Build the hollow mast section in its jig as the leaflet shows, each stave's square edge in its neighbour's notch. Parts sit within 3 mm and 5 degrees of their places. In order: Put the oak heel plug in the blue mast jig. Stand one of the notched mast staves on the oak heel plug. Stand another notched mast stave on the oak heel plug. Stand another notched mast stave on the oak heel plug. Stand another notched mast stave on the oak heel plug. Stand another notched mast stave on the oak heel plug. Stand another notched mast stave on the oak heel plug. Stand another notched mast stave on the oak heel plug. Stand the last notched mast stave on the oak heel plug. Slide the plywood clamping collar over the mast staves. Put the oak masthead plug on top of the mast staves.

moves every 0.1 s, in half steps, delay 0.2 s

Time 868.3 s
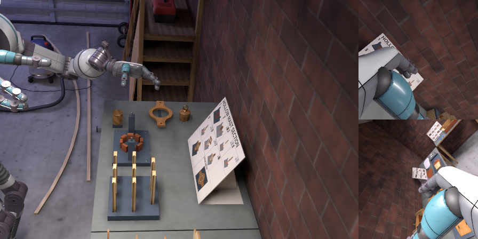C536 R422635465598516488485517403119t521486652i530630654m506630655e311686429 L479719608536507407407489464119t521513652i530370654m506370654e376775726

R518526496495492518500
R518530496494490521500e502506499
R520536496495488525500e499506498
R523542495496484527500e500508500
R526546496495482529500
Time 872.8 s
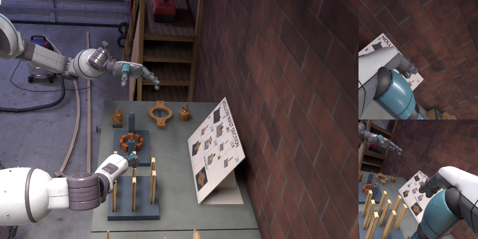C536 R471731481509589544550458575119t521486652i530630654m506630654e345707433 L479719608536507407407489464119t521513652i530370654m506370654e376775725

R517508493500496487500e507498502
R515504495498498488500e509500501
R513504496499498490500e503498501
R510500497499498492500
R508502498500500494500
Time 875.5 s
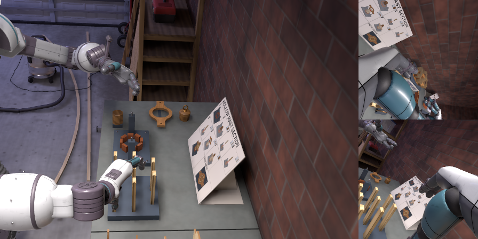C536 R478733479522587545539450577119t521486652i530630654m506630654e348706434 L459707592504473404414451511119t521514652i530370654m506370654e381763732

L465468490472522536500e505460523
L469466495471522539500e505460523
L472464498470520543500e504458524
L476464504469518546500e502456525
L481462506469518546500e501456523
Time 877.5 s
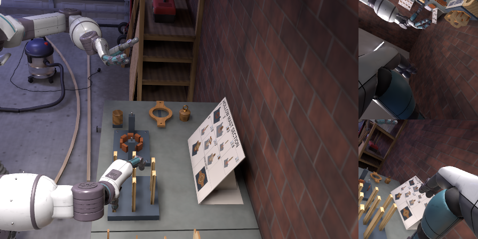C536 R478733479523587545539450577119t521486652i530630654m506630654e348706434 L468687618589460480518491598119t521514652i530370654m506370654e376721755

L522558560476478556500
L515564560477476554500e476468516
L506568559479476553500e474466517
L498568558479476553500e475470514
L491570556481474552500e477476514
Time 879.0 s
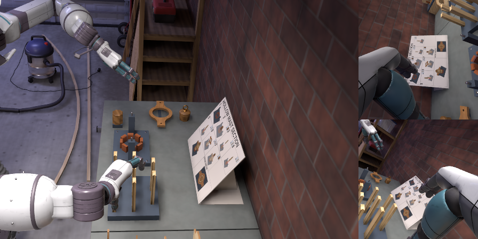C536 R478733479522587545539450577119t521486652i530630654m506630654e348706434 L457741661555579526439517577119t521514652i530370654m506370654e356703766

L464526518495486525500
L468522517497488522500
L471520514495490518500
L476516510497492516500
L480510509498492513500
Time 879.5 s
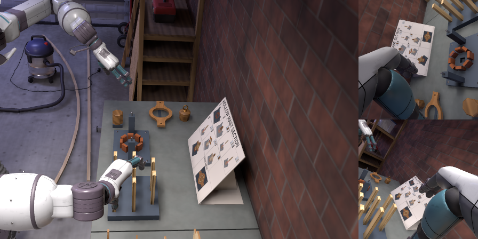C536 R478733479523587545539450577119t521486652i530630654m506630654e348706434 L446749667533590528427505568119t521514652i530370654m506370654e352701768

L485508505499494509500
L490506503
L496502501501498502500
L498500501501500502500
L500500500
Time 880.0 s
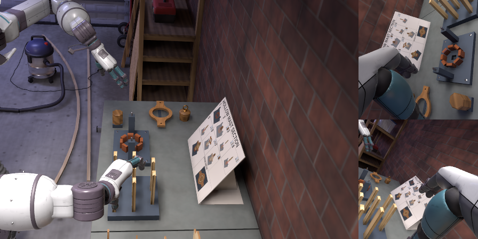C536 R478733479523587545539450577119t521486652i530630654m506630654e348706434 L442752668524593527423501564119t521514652i530370654m506370654e350702768

hold
hold
R512500498500498500500t500503501i500497501m500496500 L504516499t500497501i500503501m500503500e504496499
R527500498t500506501i500493501m500493500 L508538498500498500500t500494501i500507501m500507500
R535500497t500510501i500490501m500490500 L515566499t500490501i500510501m500510500
R531498498t500511501i500490500m500489500 L518588498498498501500t500489501i500510500m500511500
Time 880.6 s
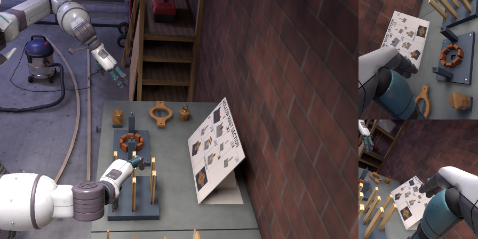C536 R478733479522587545539450577119t521487652i530629654m506630654e349706434 L442753668523593528423500564119t521513652i530371654m506370654e350701768

R519498500t500511500i500490500m500489500 L518596498t500489500i500510500m500511500
Rt500511500i500490500m500489500 L516592497t500489500i500510500m500511500
Rt500510500i500490500m500489500 L511572496t500490500i500511500m500511500e518518492
Rt500510500i500489500m500489500 L506548498501502497500t500490500i500511500m500511500
Rt500511500i500489500m500489500 L504522499t500497500i500501500m500501500
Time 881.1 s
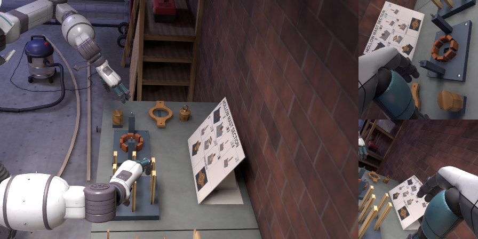C536 R485733479522587545539450578090t522503653i530613655m506613654e356707436 L446775668522594528422500563089t522497653i530387655m506386654e355707766

Rt500510500i500489500m500489500 Lt500486500i500507500m500504500
Rt500509500i500489500m500489500 Lt500501500i500502500
Rt500509500i500489500m500489500 L500500500t500498500m500505500
Rt500509500i500489500m500489500 Lt500495499i500504499
Rt500509500i500489500m500489500 Lt501483498i500510499m500505499
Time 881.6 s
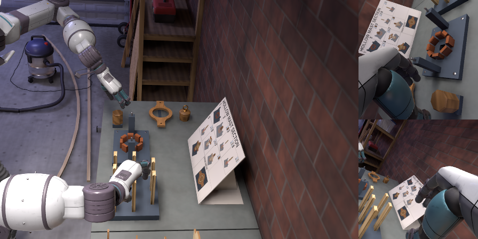C536 R484733478522587545539450577058t522518653i530596655m506596655e356707436 L447781667523593528423500563066t522484654i530398655m506396654e357709766

Rt500510500i500494500m500495500 Lt499500500i500501500m500501500
Rt500505500i500498500m500499500 Lt499506500i500496500m500499500
Rt500506498i500494498m500497499
Rt500500499i500498500m500499500 Li500497500
Rt500503500m500497500 L500508500
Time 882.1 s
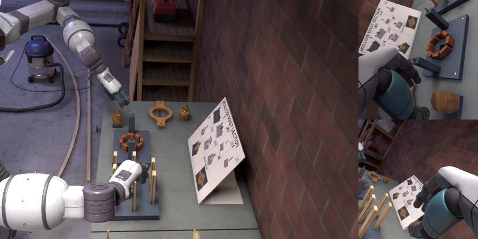C536 R484733478522587545539450577032t522531654i530583655m506584655e356707436 L447781667523593528423500564060t521481653i530402655m506400654e357709766

Rt500506499i500498499m500499499 L501518502
Rt501516497i500490497m500495498 L501536502
Rt500499500i500501500m500499500 L500554500
Rt500498501i500502501 L500564500
Rt499492502i500507502m500502501 L500564500
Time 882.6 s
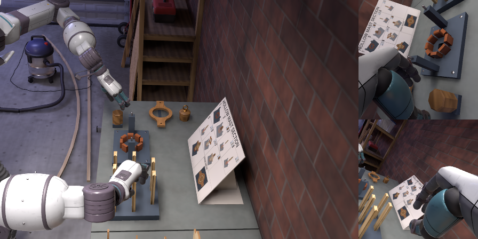C536 R484733478522587545539450577020t522539652i530577653m506581653e356707436 L447785668523593528423500564067t521485653i530398654m506398654e357710765

L500552500
L498534501e505506496
L500516500
L500504500
hold
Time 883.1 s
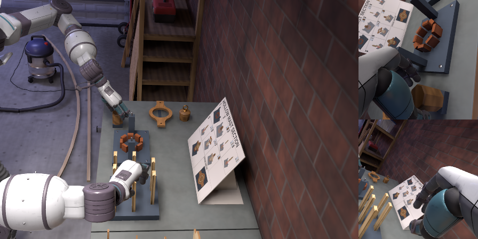C536 R484733478522587545539450577026t521535653i530581655m506581654e356707436 L447800668523593528423500564067t521486653i530398654m506398654e359715764

hold
Lt501498500i500501500
Lt501495500i500504500m500504500
Lt500494500i500505500m500505500
Lt500495500i500505500
Lt500496500i500505500m500505500
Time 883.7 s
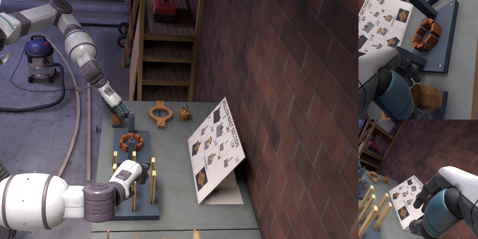C536 R484733478522587545539450577026t521535653i530581655m506581654e356707436 L447800668523593528423500564062t521483653i530401654m506400654e359715764

Lt500497500i500505500m500505500
Lt500497500i500505500m500505500
Lt500497500i500505500m500505500
Lt500502500i500505500m500505500
Li500499500m500505500
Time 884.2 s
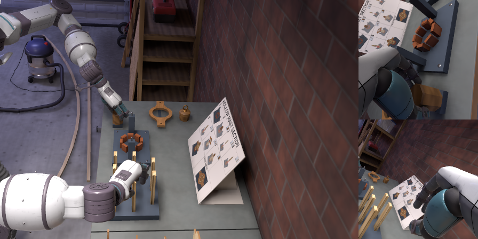C536 R484733478522587545539450577026t521535653i530581655m506581654e356707436 L447800668523593528423500564050t521478653i530408655m506408654e359715764

Lt500494500i500503500m500501500
Lt501483498i500507499m500501499
Lt502474495i500514497m500504498
Li500514497m500506498
Lt502476495i500517496m500509498
hold
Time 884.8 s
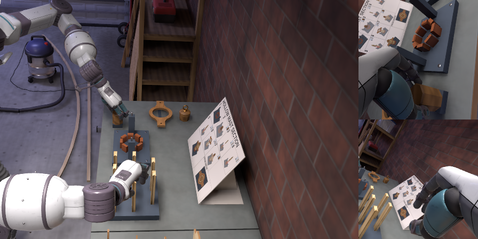C536 R484733478522587545539450577026t521535653i530581655m506581654e356707436 L447800668523593528423500564045t521475653i530410655m506410654e359715764

hold
L500480500
L500454500
L500416500
L500388500
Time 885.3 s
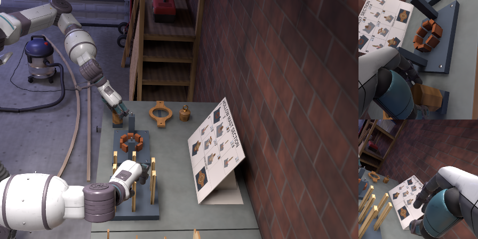C536 R484733478522587545539450577026t521535653i530581655m506581654e356707436 L447798668523593528423500564044t521475653i530410655m506411654e359715764

L500374500e488456508
L501376496
L510390480
L523410455
L538446423501500502500
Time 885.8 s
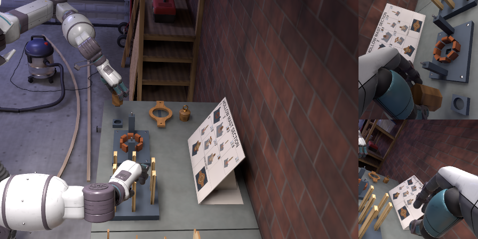C536 R484733478522587545539450577026t521535653i530581655m506581654e356707436 L447768667523593528423501564044t521475653i530411655m506411654e355706766

L551478397e625490437
L557494385e631492424
L555500383e624498416
L552512387e613508413
L546530397e596518414
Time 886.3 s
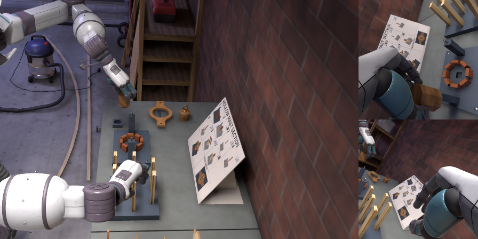C536 R485733478522587545539450578026t521535653i530581655m506581654e356707436 L459758643522593528423500564044t521475653i530411655m506411654e381702753

L536560423e567532434
L523590453e538546456
L508606480e516556478
L501600497e501554491
L499582503e495544497
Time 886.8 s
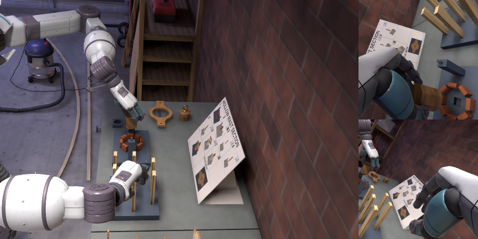C536 R484733478522587545539450577026t521535653i530581655m506581654e356707436 L469773622522593528423499563044t521475653i531410655m506411654e403708734

L499554503e494528500
L498528501
R499504498
hold
Lt503476495i499517496
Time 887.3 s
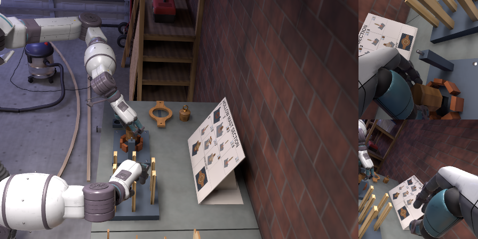C536 R484733478522587545539450577026t521535653i530581655m506581654e356707436 L469789622523593528423500564044t521475653i531411655m506411654e404718732

hold
L499504503500498500500
L501510502
L501520502497496499500
L501526502
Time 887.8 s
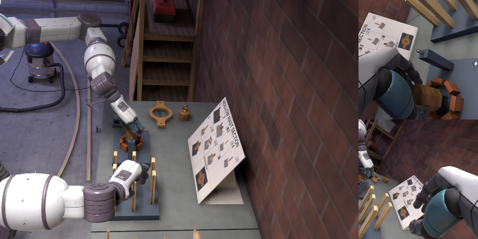C536 R484733478522587545539450577026t521535653i530581655m506581654e356707436 L469789622522593528422500563044t521475653i530411655m506411654e403718732

L499524503498498501500
L501516502498498501500
L500514500
L499518498
L499520498
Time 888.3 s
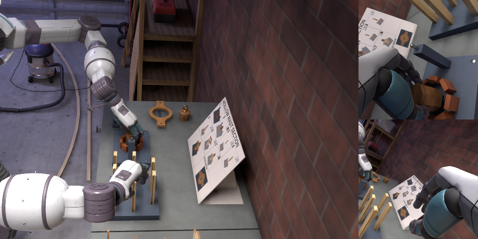C536 R484733478522587545539450577026t521535653i530581655m506581654e356707436 L469795623522594527421501561044t521475653i530411655m506411654e403722732

L500520500
L500514500
L500508500
L500504500
Le504494499
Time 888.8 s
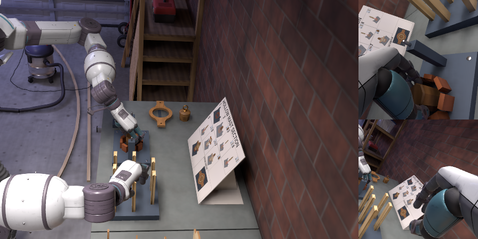C536 R484733478522587545539450577026t521535653i530581655m506581654e356707436 L469800622522594527421501561044t521475653i530411655m506411654e402725732

hold
hold
Lt503482497i499513498m501506499
L501498502t501494499i500504499m500502499
Lt500501500i500499500m500499500
L500498500
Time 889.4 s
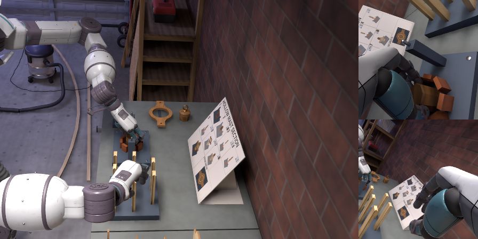C536 R484733478522587545539450577026t521535653i530581655m506581654e356707436 L469800622522594527421501561044t521476653i530410655m506411654e403724731

Li500499500m500499500
L500496500t500501500i500499500m500499500
L500480500t500502500i500497500m500497500
L500456500t500506500i500493500m500493500
L500420500499496503500m500493500
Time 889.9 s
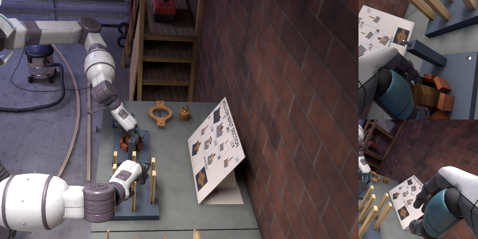C536 R484733478522587545539450577026t521535653i530581655m506581654e356707436 L469799622522594527421501561049t521478653i530408655m505409654e403724732

L500392500495492504500t500503500e502444508
L504380492487484511500e506440504
L507388477478476516500i499500500e512454492
L513422443472470517500e533482464
L520456412469466516500e550502440
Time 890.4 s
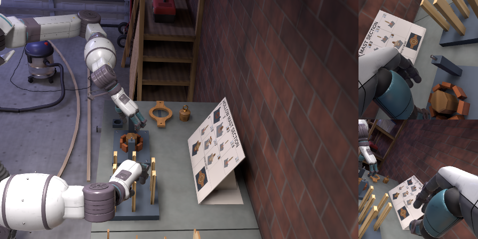C536 R484733478522587545539450577026t521535653i530581655m506581654e356707436 L470777622517596523417502556061t521483653i530401655m505401655e403713733

L521486390469466516500e557522423
L522494379468468512500e555532415
L521498377467468509500e548538415
L518502381465466507500e541544417
L517502383464466505500e534546417
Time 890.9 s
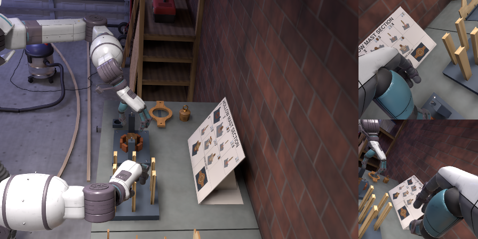C536 R484733478522587545539450577026t521535653i530581655m506581654e356707436 L474766597499600497404500528061t521483653i530402655m505401655e415714717

L517502389465468501500e527550422
L512504414468470498500e515550443
L507504445472474498500
L502502474482484497500
L500500494491492497500
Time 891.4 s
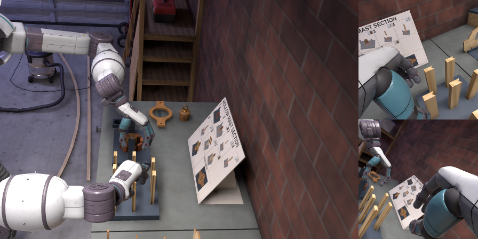C536 R484733478522587545539450577026t521535653i530581655m506581654e356707436 L478766566500594466400499498061t521483653i530402655m505401655e423726697

hold
hold
hold
hold
hold
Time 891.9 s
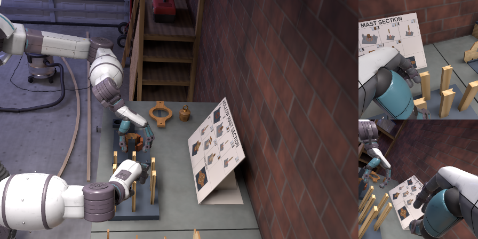C536 R484733478522587545539450577026t521535653i530581655m506581654e356707436 L479766563504590458400500490061t521483653i530402655m505401655e423731695

L500508500t500496500i500504500m500504500
L500520500t500493500i500507500m500507500
L500534500t500490500i500510500m500510500
L500540500t500489500i500511500m500511500
L502534499t500490500i500511500m500511500
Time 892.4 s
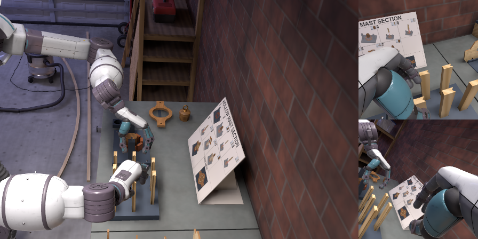C536 R484733478522587545539450577026t521535653i530581655m506581654e356707436 L479768563504591458400500491054t521480653i529405655m505405655e423732695

L502520499t500492500i500505500m500505500e497504499
L500510500t500497500i500504500m500504500
Lt500501500i500501500m500501500
Lt500497499i500504499m500503499
Lt500499500i500501500m500501500
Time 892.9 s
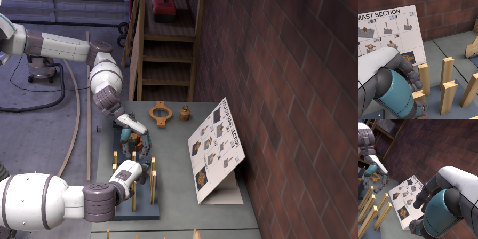C536 R484733478522587545539450577026t521535653i530581655m506581654e356707436 L479775563504591458400500491029t522467653i529417655m505417655e422735695

Lt500497500i500502500
Lt499500500m500501500
Lt500497500i500504500m500504500
Lt500495500i500505500m500505500
Li500505500m500505500
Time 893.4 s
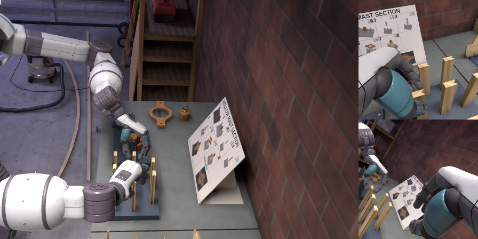C536 R484733478522587545539450577026t521535653i530581655m506581654e356707436 L479775563504591458400500491025t521465653i529421655m505419654e422735695

Lt500496500i500505500m500505500
Lt500496500i500505500m500505500
Lt500496500i500505500m500505500
Lt500496500i500506500m500505500
Lt500498499i500502499m500501499
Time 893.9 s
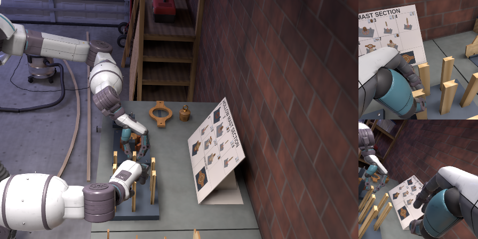C536 R484733478522587545539450577026t521535653i530581655m506581654e356707436 L479775563504591458400500491011t522459653i529428655m505427655e422735695

Lt501489496i500507497m501503498
Lt502480493i500512495m501505497
Lt502476492i500515494m501507497
hold
hold
